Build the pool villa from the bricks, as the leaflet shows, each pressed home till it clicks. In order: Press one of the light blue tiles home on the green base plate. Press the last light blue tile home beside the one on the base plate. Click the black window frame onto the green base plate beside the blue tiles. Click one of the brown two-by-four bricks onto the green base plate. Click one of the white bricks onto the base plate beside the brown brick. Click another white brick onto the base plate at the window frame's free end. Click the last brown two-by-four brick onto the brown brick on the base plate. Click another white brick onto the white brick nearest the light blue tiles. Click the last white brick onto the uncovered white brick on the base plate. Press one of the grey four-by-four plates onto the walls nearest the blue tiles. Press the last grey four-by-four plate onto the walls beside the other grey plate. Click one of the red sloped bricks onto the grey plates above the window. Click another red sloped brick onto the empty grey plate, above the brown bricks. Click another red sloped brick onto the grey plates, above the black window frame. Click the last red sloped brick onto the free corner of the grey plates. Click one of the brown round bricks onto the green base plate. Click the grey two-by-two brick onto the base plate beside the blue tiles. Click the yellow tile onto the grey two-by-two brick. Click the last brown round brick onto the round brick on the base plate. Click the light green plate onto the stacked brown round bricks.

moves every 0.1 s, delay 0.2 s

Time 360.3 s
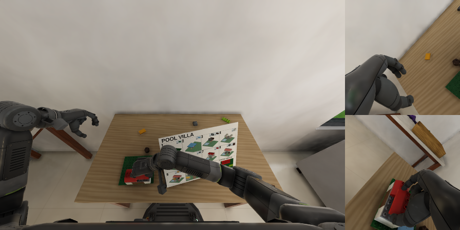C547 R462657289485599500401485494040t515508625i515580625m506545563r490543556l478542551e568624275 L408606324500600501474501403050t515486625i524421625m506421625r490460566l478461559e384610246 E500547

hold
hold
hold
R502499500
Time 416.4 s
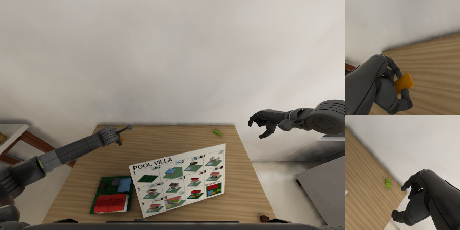C547 R592607323499600500474500597032t515515625i515579626m506544575r490540566l478539559e634533234 L417658340500600500554500416016t518475607i517433608m506455563r490457556l478458551e377592263 E500547

L507491448500514500500e480471471
L507496445500515500500
L508500444499516499500
L508502444499516499500
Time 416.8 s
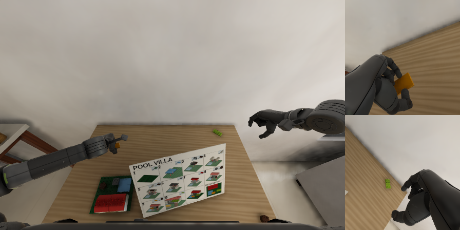C547 R592607323499600500474500597032t515515625i515579626m506544575r490540566l478539559e634533234 L419651323499600500539501408016t518475607i517433608m506455563r490457556l478458551e369581253 E500547

L507507447499515500500t499489495r500499500
L506516454500513500500
L505528466500510499500
L503537480499507499500
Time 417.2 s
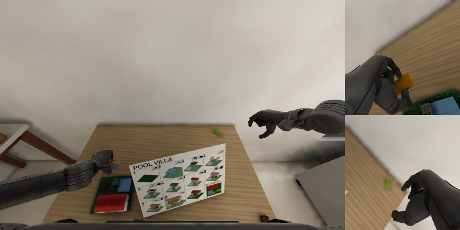C547 R592607323499600500474500597032t515515625i515579626m506544575r490540566l478539559e634533235 L423652300499600500517500401016t518475607i517433608m506455563r490457556l478458551e364570242 E500547

L501538491
L500534498
L500527501
L500520501
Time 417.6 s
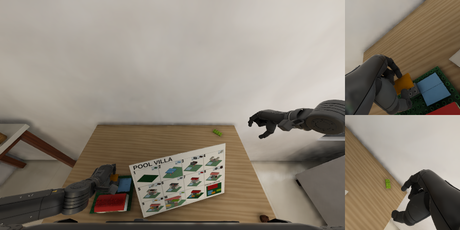C547 R592607323499600500474500597032t515515625i515579626m506544575r490540566l478539559e634533235 L424666289500600500506500400016t517475607i517433608m506455563r490457556l478458551e364574240 E500547

L499512501
hold
L500501500
hold
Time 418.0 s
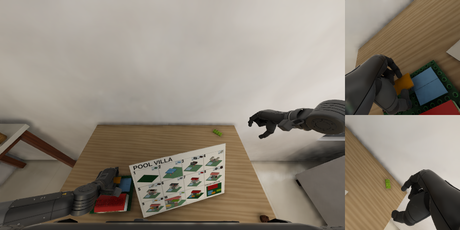C547 R592607323500600500474500597032t515515625i515579626m506544575r490540566l478539559e634533234 L424675289500600500506500400016t517475607i517433608m506455563r490457556l478458551e366581240 E500547

hold
L499504501
L499508502500499500500
L499508501
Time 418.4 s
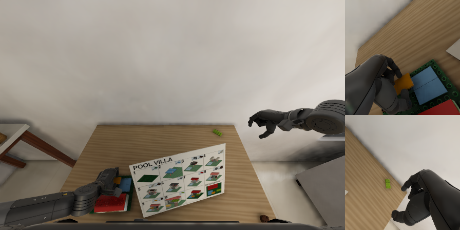C547 R592607323500600500474500597032t515515625i515579626m506544575r490540566l478539559e634533234 L424675289500600500506500400016t517475607i517433608m506455563r490457556l478458551e366581240 E500547

L500505501
hold
hold
Lt500492497i502510496
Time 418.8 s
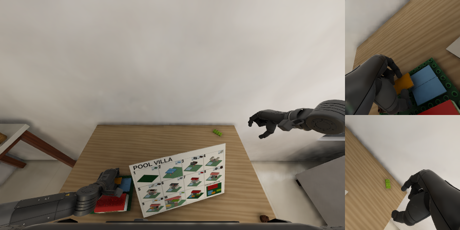C547 R592607323500600500474500597032t515515625i515579626m506544575r490540566l478539559e634533235 L424678289500600500507500400016t517475607i517433608m506455563r490457556l478458551e367583240 E500547

L499500501t500497499i501504499
L499499501t500501500i500499500
L499498501t500502500
L500496501t499503500i499498500
L499494501t499503500i499497500
L495491501501500500500t499504500i499494500m500501503r500501502l500501501
L491490501t500502500m500501506r500504504l501503503
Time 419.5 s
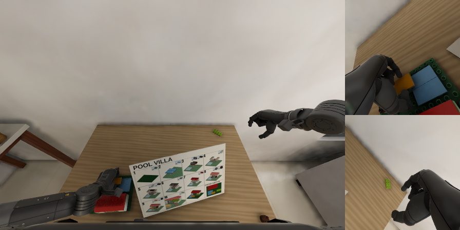C547 R592607323500600500474500597032t515515625i515579626m506544575r490540566l478539559e634533234 L424677289500600499507499400018t517477607i517432608m506455563r490457556l478458551e367582240 E500547

L493494500i500497499r500501505l501502506
Li500500499m500500506r500501503l501501504
Lm500500505r500499505l500500502
Lm500501505l500500502
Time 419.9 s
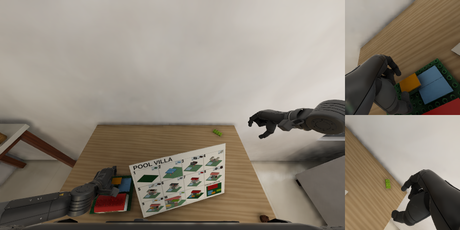C547 R592607323500600500474500597032t515515625i515579626m506544575r490540566l478539559e634533235 L421674289500600500507500400024t516480607i516426608m506456568r490460559l478460554e365578239 E500547

Lt500497499i500503500r500501505l501501504
Lt501494499i501505500
Lt501495500
Li501505500
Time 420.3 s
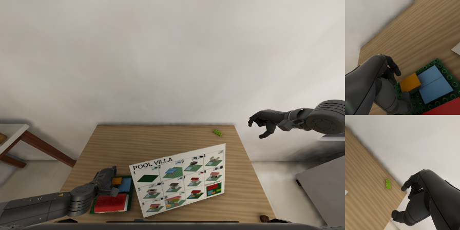C547 R592607323500600500474500597032t515515625i515579626m506544575r490540566l478539559e634533234 L421674289500600500507500400022t516479607i517427607m506457574r490459564l478461557e365578239 E500547

L500500501i500505500
L500501501t500499500i500505500
Lt500498499i500505500
Lt500496500i500505500
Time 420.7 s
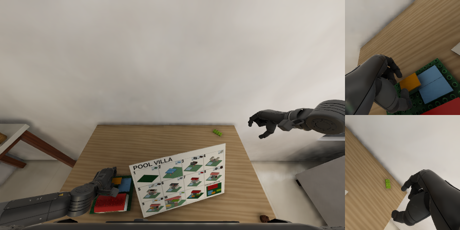C547 R592607323500600500474500597032t515515625i515579626m506544575r490540566l478539559e634533234 L422674289500600500507500400014t517474607i518434608m506457574r490460566l479461560e365579239 E500547

L499501501t500496500i500505500
Lt500496500i500505500
L500501501t500497500i500505500
Lt500497500i500505500
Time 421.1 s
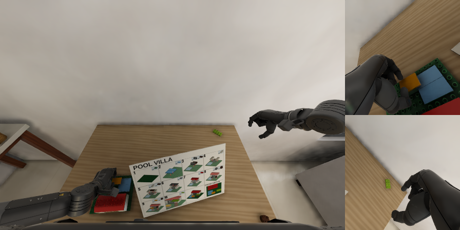C547 R592607323500600500474500597032t515515625i515579626m506544575r490540566l478539559e634533234 L421675289500600500507500400008t517471607i518439608m506457574r490460566l479461560e365579239 E500547

L500501500t500497500i500505500
L500503500t500496500i501505500
L500505500t500496500
L500507500t500496500
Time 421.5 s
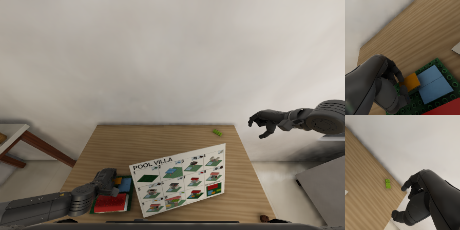C547 R592607323500600500474500597032t515515625i515579626m506544575r490540566l478539559e634533234 L421675289500600500507500400001t517467607i519445608m506457574r490460566l479461560e366579239 E500547

L500508500499500500500t500496500e502505503
L499510499i500501500e502505505
L499512499498499500500t501497500
L499513498t500497500
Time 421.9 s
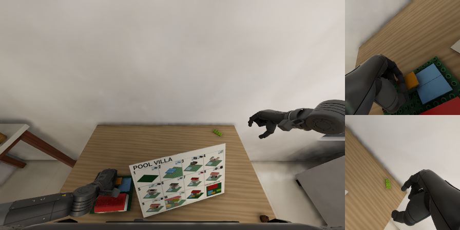C547 R592607323500600500474500597032t515515625i515579626m506544575r490540566l478539559e634533235 L422677289500600500507500400000t517462606i520449607m506457574r490460566l479461560e366581240 E500547

L499515498498500500500
L499516497
L499516497
L499516497496500500500t500498502
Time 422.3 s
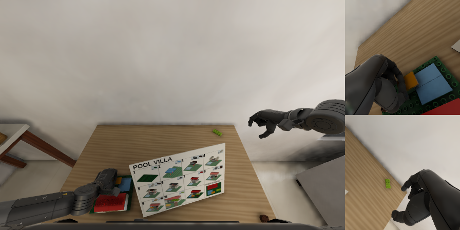C547 R592607323499600500474499597032t515515625i515579626m506544575r490540566l478539559e634533235 L421678290500600500508500400000t517461605i520450605m506457574r490460566l479461560e366581241 E500547

L499515498
L499509498498500501500t501499501i500499502r500500499
L499502498500500501500t502491496i501507498m500500498r500500497l500499498
L500492499501500501500t503483490i503514492m500500497l500500497
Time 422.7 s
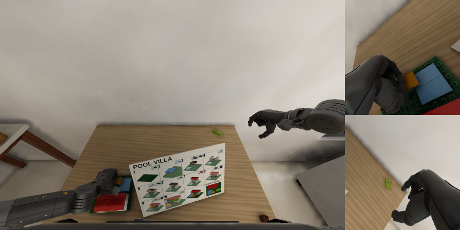C547 R592607323499600500474499597032t515515625i515579626m506544575r490540566l478539559e634533236 L421678290501600499508499400000t517461604i520450604m506457574r490460566l479461560e365581242 E500547

L500481499t503481487i503517488m500500497r500500497l501500497
L500473500t503480486i504517487m500500497r500500497l501499497
L500472500t503479486i504518486m500500497r500500497l501499498
L500476501t504479486m500500497r500500497l500500498
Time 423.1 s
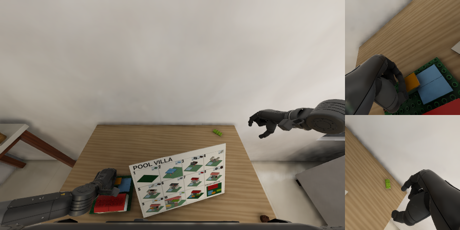C547 R592606323500600500474500597032t515515625i515579626m506544575r490540566l478539559e634533234 L422675289500600500508500400000t517460605i520450606m506457571r490460563l479461557e366578240 E500547

L500486501m500500497r500500497l500500498
Lt504479485i504519485m500500497l500500498
Lt504480486i504518486m500500497r500499497l500499498
L500500501t503485490i503513490m500500497r500499497l500499498
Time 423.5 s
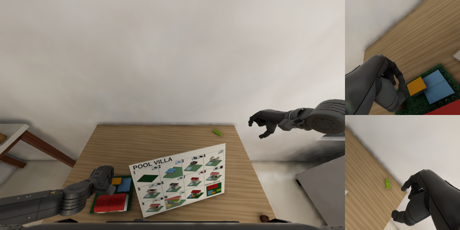C547 R592606323500600500474500597032t515515625i515579626m506544575r490540566l478539559e634533235 L421665289500600500508500400000t517459606i520450607m506457568r490460560l479460554e363572239 E500547

Rt500497500i501504501m500500504 Lt502490493i502509493m500500497l500499498
Rt500489501i503513501m499505522 Lt501495496i501505497m500500497r500499497l500499498
Rt500480500i505518501m499529544 Lt500500499i501500500m500499497l500499498
Rt500477498i506521498m500554544 Lt500500499i500499500m500498499r499498500l500499500
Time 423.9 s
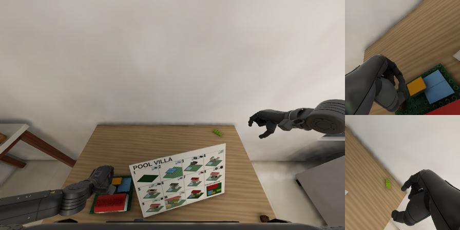C547 R592606323500600500474500597032t515514625i515580626m506543575r490540566l478539559e634533234 L422665289500600500508500400000t517459606i519450607m507457564r490459557l478459551e364572239 E500547

Ri506514497m501552527 Lt500500499i500499500m500499502r499499502l501500502
Rm501537507 Lm500500504r500500503l501501503
Rm501517500 Lm500501504r500500503l501501503
Lm500501503r500500503l500501502
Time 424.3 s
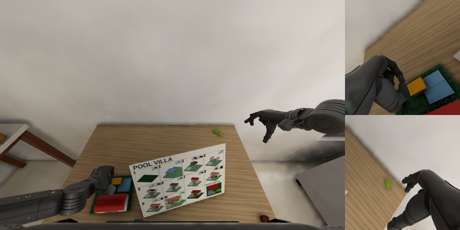C547 R592606323500600500474500597090t515491624i522603625m505590625r490540566l478539559e634533234 L422665289500600500508500400000t517461605i520448607m507455562r490458556l478458551e364572239 E500547

Li500501500m500500502r500500502l500501502
Lt502490494i502509494m500500502
R500501499500499500500t500507501i501500500m500497500 L499498501t502486492i502512492
R501506492500496500500t500512501i500494500m500491500 L499490502t501495498i501502497m500500502r500501502l501500501
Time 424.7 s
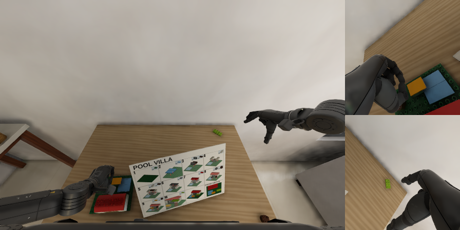C547 R592606323500600500474500597096t515488623i523602626m506607625r490540566l478539559e634533234 L422665289500600500508500400000t517461605i520448607m507456567r490458560l478460554e364572239 E500547

R503513483500492500500t500515501i500491500m500488500 L498479505500501500500t499512504i498483503m500500502r500500502l501501503
R506521472500487500500t500512500i500492499m500488500 L495468513500504500500t498526503i497470503m500500502r500500502l501502503
R508526464500483500500t500512500i500492499m500488500 L491461521500506500500t498525504m500500505r500500502l500501503
R509528461500482500500t500512500i500490500m500488500 L489457526500507500500t499516501i498484500r500500502
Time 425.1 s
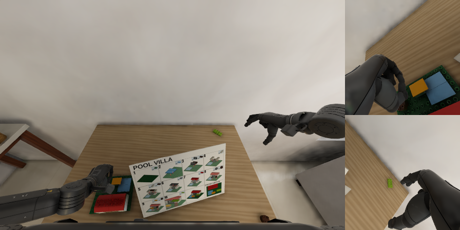C547 R593609319500600500469500595082t515500624i523595626m506599625r490540566l478539559e633529232 L421661290500600500507500400000t517460605i519446606m507456569r490459561l479460556e363569238 E500547

R509529461500482499500t500507500i500488500m500488500 L489457527500507500500t500507500r500500502
R508530460499481499500t500504500i500499500m500499500 L488457528500508500500t500503499i499499500r500500502l500500501
R507530460499481500500t501517498i500494500m500494499r500500498l501500499 L488457529500508499500t500501499
R507530460499481500500t500502500i500497500m500496500r500500501l501500500 L488457529500507499500i500501500r500501501
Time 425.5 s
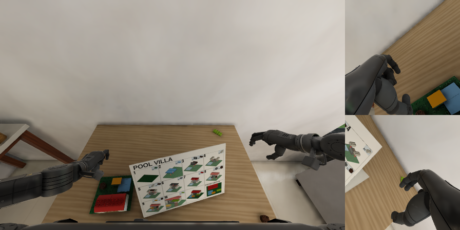C547 R596621303500600501447499585055t515513624i524583626m506584625r490540566l478539559e632528224 L417644299499600500498500400032t515485609i516419609m507456574r490459564l479461559e362555236 E500547

R508530460500481500500t501510499i500491499m500491499r500500499l500500499 L488458529500507500500i500501500r500501501
R508530459500480500500t500492501i500499500m500499501r500500501l500500501 L487458529500508500500t500499500i500501500
R508530460499481499500m500501500 L488459528500508500500
R508530460499481499500 L490462525500507500500
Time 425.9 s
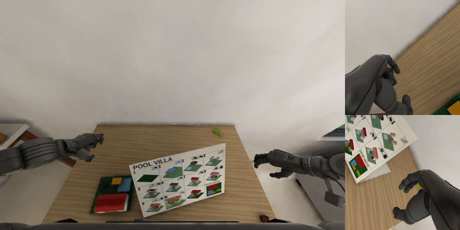C547 R599633286499600500426499567042t515521624i524578625m506578625r491540565l479539559e633535215 L412626311499600500487500401033t515486608i516420609m507456574r490460566l478461559e362546232 E500547

R508529460500481500500t500497500 L492469521499506499500
R508529459500481500500 L493476517499504499500
R508530461500481499500 L495484512500503500500
R507532464499483499500 L497491507
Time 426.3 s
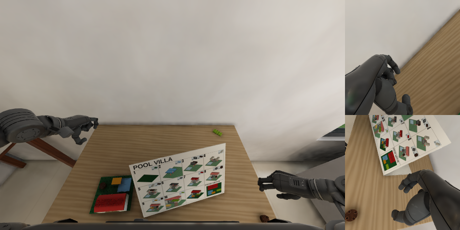C547 R603646269499600500411499545048t515515625i524578626m506579625r490540566l479539560e633540211 L408610321500600500477500403032t515485608i516420609m507456574r490460566l478461559e362545233 E500547

R506533469499485500500
R505532478500489500500
R503528488500494499500
R501522495500497499500
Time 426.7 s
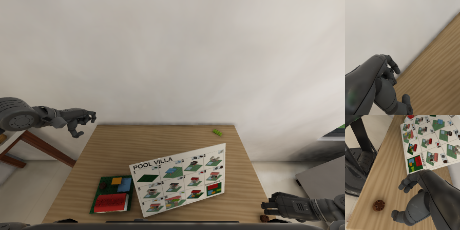C547 R606659254500600500402500522049t515515625i524578626m506579625r490540566l479539560e634545213 L406606325500600500474500403032t515485608i516420609m507456574r490460566l478461559e362547234 E500547

R500515499
R500508501
hold
hold
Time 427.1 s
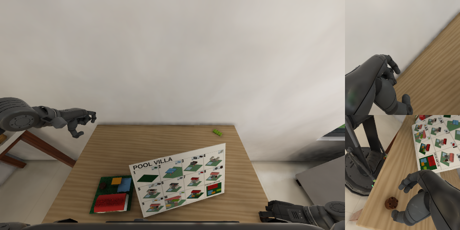C547 R606669250500600500401500516049t515515625i524578626m506579625r490540566l479539560e636551219 L406606324500600500474500403032t515485608i516420609m507456574r490460566l478461559e362547234 E500547

hold
L500500501
hold
R501499502 L500501502
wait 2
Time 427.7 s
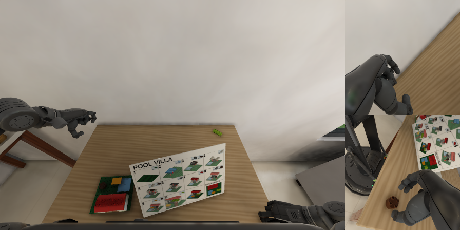C547 R606670250500600500401500516049t515515625i524578626m506579625r490540566l479539560e636552220 L406606324500600500474500403032t515485608i516420609m507456574r490460566l478461559e362547234 E500547

hold
R499510501499500501500
R498520500
R498521501
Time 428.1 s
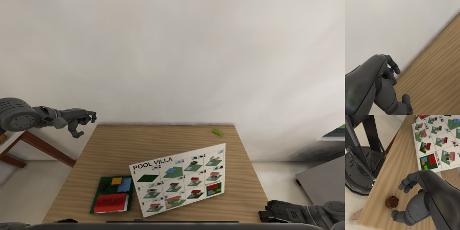C547 R607670250500600500401500516049t515515625i524578626m506579625r490540566l479539560e636552220 L406606325500600500474500403032t515485608i516420609m507456574r490460566l478461559e362547234 E500547

R499517501
R500512501
R500508500
hold
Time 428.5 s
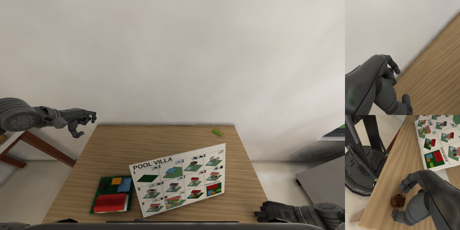C547 R606679250499600499401499516049t515515625i524578626m506579625r490540566l479539560e637557228 L406606325500600500474500403032t515485608i516420609m507456574r490460566l478461559e362547234 E500547

hold
hold
Rt500506500i500494500m500495500
hold
Ri500494500
